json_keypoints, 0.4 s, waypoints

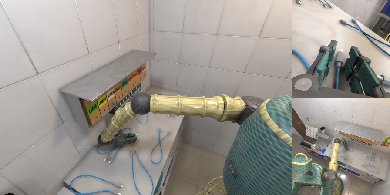R 699 -377 30, -83 -42 -37, -46 89 0, 29. Base. Camera 501 319 919, 10 -81 -57, -99 -10 -2
{"arm": {"points": [798.1, -325.9, 74.5, 710.2, -398.7, 30.0, 687.6, -354.9, 30.2]}, "base": [0.0, 0.0, 0.000]}

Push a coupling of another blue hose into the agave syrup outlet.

{"arm": {"points": [798.6, -327.1, 74.6, 703.5, -385.9, 30.1, 694.4, -367.7, 30.1]}, "base": [0.3, 0.0, 0.000]}
